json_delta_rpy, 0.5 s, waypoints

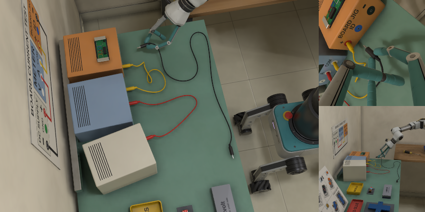R 678 -252 67, 67 15 -72, -71 -16 -69, 37, tips 0 53 155, 10 5 201, -10 5 201. Camera 719 504 1351, -4 -37 -93, -99 15 -2

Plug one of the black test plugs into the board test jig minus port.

{"arm": {"position": {"x": 40.7, "y": -48.5, "z": -20.6}, "rotation": {"roll": -0.4, "pitch": 0.1, "yaw": -12.6}, "grip": 0.13, "thumb": {"thumb_x": 0.0, "thumb_y": -0.1, "thumb_z": 0.2}, "index": {"index_x": -12.0, "index_y": -1.5, "index_z": -3.9}, "middle": {"middle_x": 12.1, "middle_y": -1.3, "middle_z": -3.9}}}
